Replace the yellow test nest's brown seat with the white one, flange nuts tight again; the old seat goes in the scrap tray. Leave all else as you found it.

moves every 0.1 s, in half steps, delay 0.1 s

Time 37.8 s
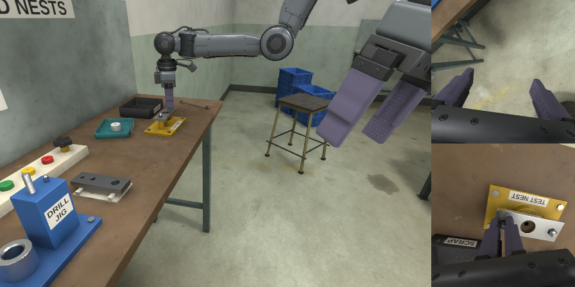C528 R462575470500600500537500407012e549516452 L542531316470595508583522551094e633521331

R500498500500394500500e481490513
R500498500500394500500
R500498500500396500500
R500498500500396500500
R500496500500396500500
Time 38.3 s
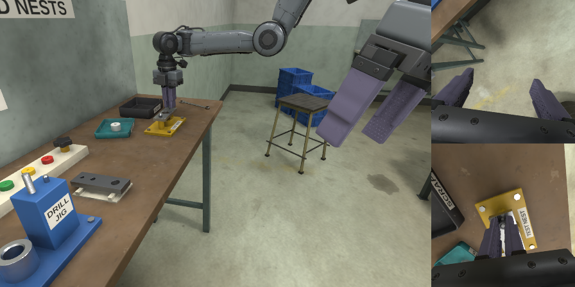C528 R462575470500600500598500482012e544513457 L542531316470595508583522551094e633521331

R500496500500396500500
R500496500500396500500e487492511
R500496500500396500500e494498500
R500496500500394500500e498500496
R500496500500394500500e500502494
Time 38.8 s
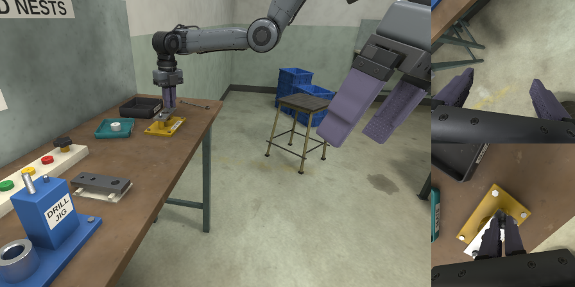C528 R462575470500600500567500574012e541512460 L542531316470595508583522551094e633521331

R500496500500396500500e502502494
R500496500500396500500e500500494
R500496500500396500500e496498498
R500496500500402500500e494498500
R500496500500440500500
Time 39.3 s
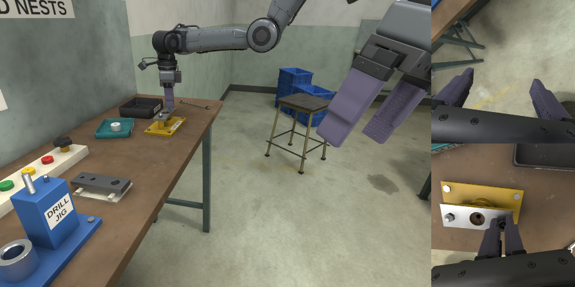C528 R462574470500600500470500595012e541512460 L542531316470595508583521551094e633521331

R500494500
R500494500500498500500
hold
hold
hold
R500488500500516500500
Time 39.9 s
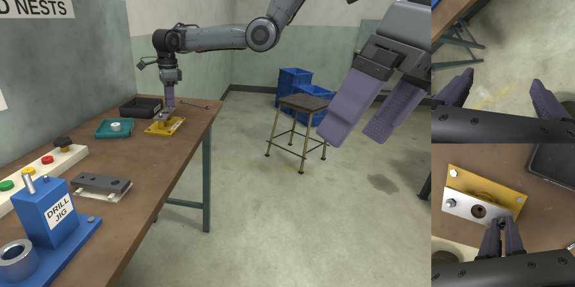C528 R462573470500600500467500594012e540511459 L542531316470595508583522551094e633521331

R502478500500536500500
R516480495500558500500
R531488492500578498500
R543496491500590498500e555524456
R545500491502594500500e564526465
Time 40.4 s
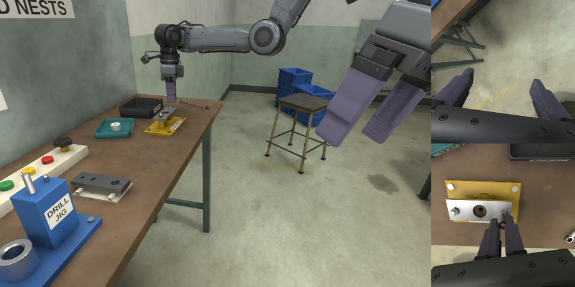C528 R468569469500600500527500596013e547515447 L542531316470595508583522551094e633521331

R547502490502592500500e562522471
R547502488500592500500
R543504489500594500500
R537512491500592500500
R528520494500592500500
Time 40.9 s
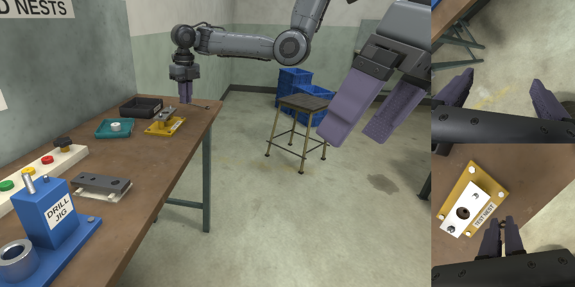C528 R479570466500600500589500546012e563520441 L542531316470595508583521551094e633521331

R520526497500592500500
R512536497500594500500
R506544498500594500500
R502546500500592500500
R500546500500588500500
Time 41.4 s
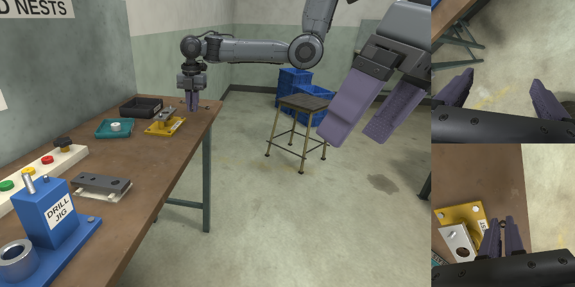C528 R484579465500600500591500459012e571521446 L542531316470595508583521551094e633521331

R500538500500574500500
R500530500500556500500
R500526500500532500500
R500522500500512500513
R500512500
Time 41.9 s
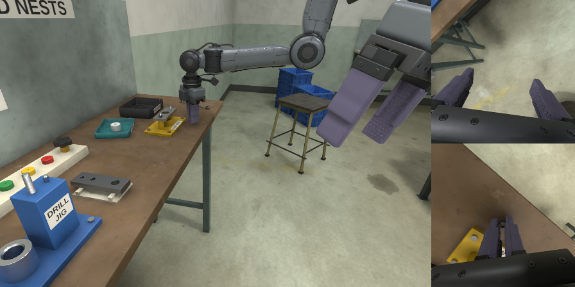C528 R484589465500600500558499418012e571521447 L542531316470595508583522551094e633521331

hold
hold
hold
hold
hold
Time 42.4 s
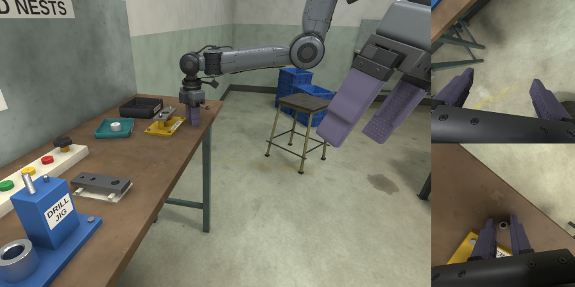C528 R484590465500600500558499418025e571521448 L542531316470595508583521551094e633521331

hold
R500490500500518500500
R500480500500542500500
R500470500502564500500
R500460500502580500500
R500456500500588500500
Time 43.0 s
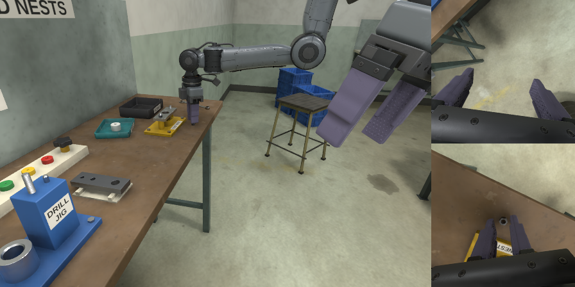C528 R484584465500600500524500403025e572522447 L542531316470595508583522551094e633521331

R498456500500590500500
R498458498500592500500
R496460496500594500500
R490466495500594498500
R483474491500592498500
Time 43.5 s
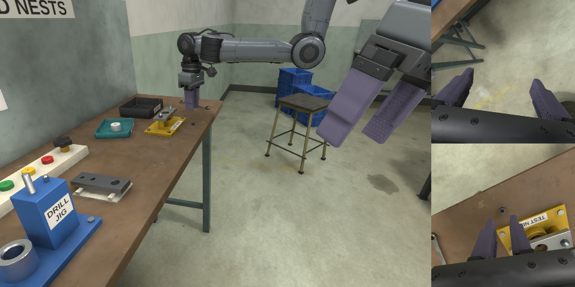C528 R483573464500600500439500421025e570521452 L542531316470595508583521551094e633521331

R477482486500592500500
R473490482500592500500
R466494478500592500500
R460498477500594500500
R460500475500594500500
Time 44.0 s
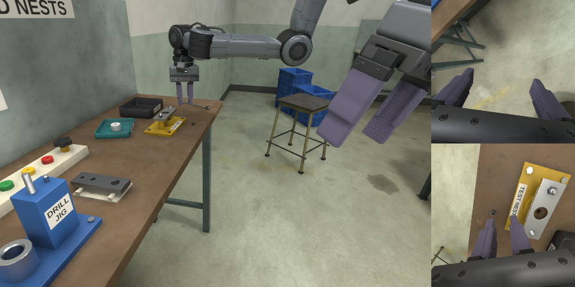C528 R475569460500600500400500498025e559519455 L542531316470595508583522551094e633521331

R462500475500592500500
R462500475500592500500
R462498477500592500500
R462498477500592500500
R462500477500592500500e457482467
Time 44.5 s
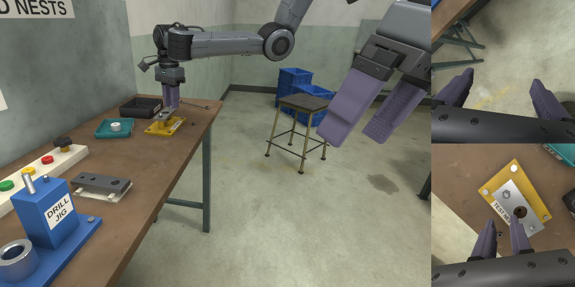C528 R463569452500600500443500582025e543514451 L542531316470595508583522551094e633521331

R466506476500592500500e467484462
R473512482502588500500e473486462
R483518489502574500500e483490465
R494524496500554502500e490494467
R500526500500530502500e494496468
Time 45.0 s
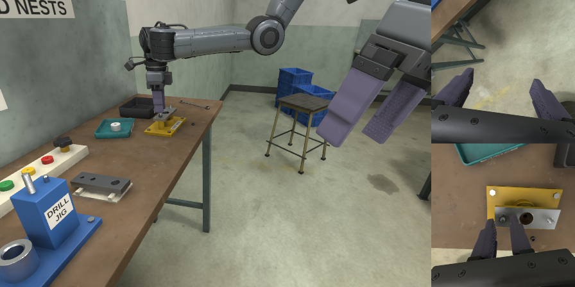C528 R457572448500600500510500599025e537511441 L542531316470595508583522551094e633521331

R502522500500512500475
R500512500
hold
hold
R500500500
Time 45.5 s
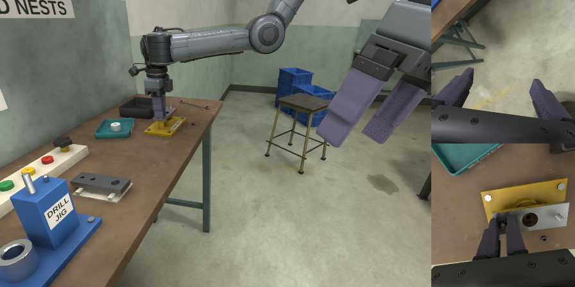C528 R457576448500600500520500598012e536510437 L542531316470595508583521551094e633521331

hold
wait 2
R500500500500454500500
R500500500500408500500
R500500500500394500500
R500500500500392500500
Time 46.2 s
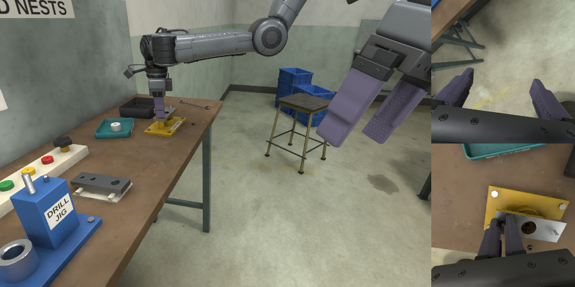C528 R457576448500600500465500594012e540513441 L542531316470595508583521551094e633521331

R500500500500392500500
R500500500500394500500
R500500500500394500500
R500500500500392500500
R500500500500392500500
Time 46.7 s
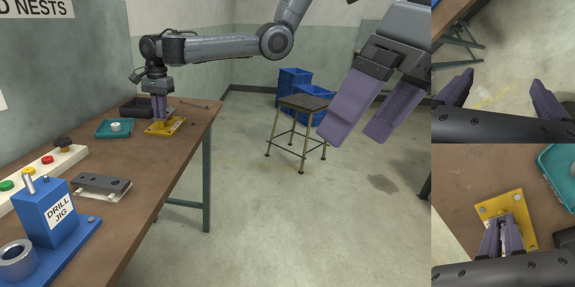C528 R457576448500600500400500508012e546515444 L542531316470595508583521551094e633521331

R500500500500394500500
R500500500500394500500
R500500500500394500500
R500500500500394500500
R500500500500394500500
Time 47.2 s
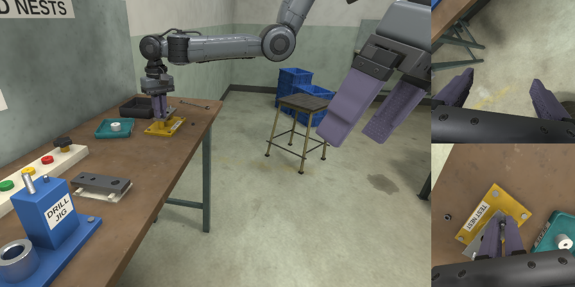C528 R457576448500600500433500425012e548516446 L542531316470595508583521551094e633521331

R500500500500394500500
R500500500500394500500
R500500500500394500500
R500500500500394500500
R500500500500394500500e481490513
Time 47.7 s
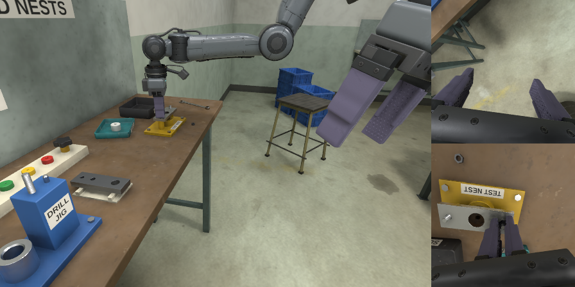C528 R457576448500600500539500408012e546515448 L542531316470595508583522551094e633521331

R500500500500394500500
R500500500500394500500
R500500500500394500500
R500500500500394500500
R500500500500394500500
